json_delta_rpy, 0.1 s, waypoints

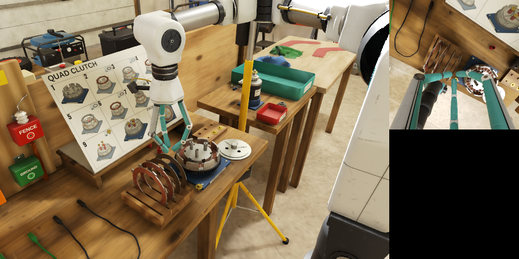R 455 -42 145, 0 0 -100, -5 -100 0, 12, tips 0 -13 199, 11 6 199, -10 6 199. Base. Camera 59 414 591, 48 -69 -54, -82 -57 0

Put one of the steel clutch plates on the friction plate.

{"arm": {"position": {"x": 0.5, "y": -0.3, "z": -8.0}, "rotation": {"roll": -0.1, "pitch": 0.2, "yaw": 0.9}, "thumb": {"thumb_x": 0.0, "thumb_y": -0.2, "thumb_z": 0.1}, "index": {"index_x": -0.2, "index_y": 0.0, "index_z": 0.2}, "middle": {"middle_x": 0.0, "middle_y": -0.1, "middle_z": 0.0}}, "base": {"forward": 0.0, "left": 0.1, "turn_left": 0.0}}
